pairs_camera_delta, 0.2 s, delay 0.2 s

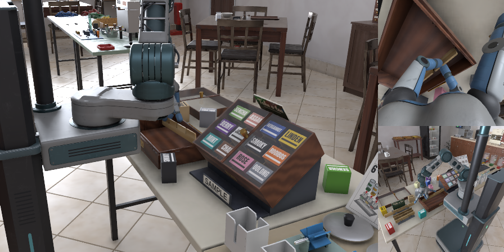R -84 -35 1507, 5 96 26, 91 -15 39, 0, tips 0 -8 157, 127 0 135, 0 8 157, -126 0 136. Base. Camera 594, 1 -93 -37

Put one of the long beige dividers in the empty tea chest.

position x=+0 y=-28 z=-12 rotation rx=+4.7 ry=-1.0 rz=+2.2 grip=+1 thumb thumb_x=+0 thumb_y=+24 thumb_z=-16 index index_x=-1 index_y=+0 index_z=+1 middle middle_x=+0 middle_y=-37 middle_z=-32 ring ring_x=+0 ring_y=+0 ring_z=+0 | base forward=+0 left=+0 turn_left=+0.0
